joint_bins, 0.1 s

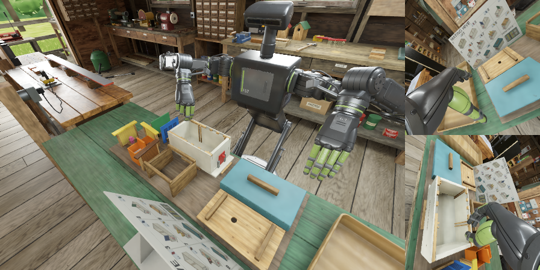R joints 98 51 -77 116 87 -73 9, 456 -137 204, 14 -15 -98, 58 81 -4, 17, tips 15 29 124, 24 61 125, 6 61 125, -10 40 66, -22 40 59. L joints 100 77 -70 110 -97 87 -147, 451 365 252, 0 0 -100, -100 1 0, 96, tips 15 12 123, 21 -106 124, 4 -106 125, -13 -107 122, -28 -104 102. Torso joints 348. Base. Camera 917 359 646, -58 -51 -63, -64 77 -4

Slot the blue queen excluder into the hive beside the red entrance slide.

121 137 132 120 145 130 96 38 128 130 128 128 128 128 128 128 128 128 128 128 128 128 128 128 128 128 128 128 128 128 255 128 128 128 128 128 128 128 128 128 128 128 128 128 128 128 128 128 128 128
